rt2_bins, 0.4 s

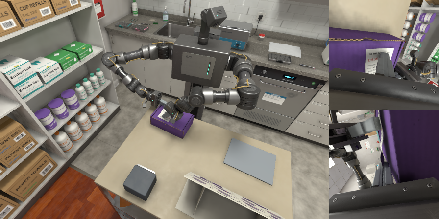R 396 -108 93, 18 97 -14, -3 -14 -99, 0. L 486 -103 91, -11 -61 -79, -15 -77 62, 0. Base. Camera 1164 134 895, -65 -23 -72, -34 94 1

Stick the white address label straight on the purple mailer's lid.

0 128 128 129 128 128 128 224 128 128 126 128 128 128 255 128 128 128
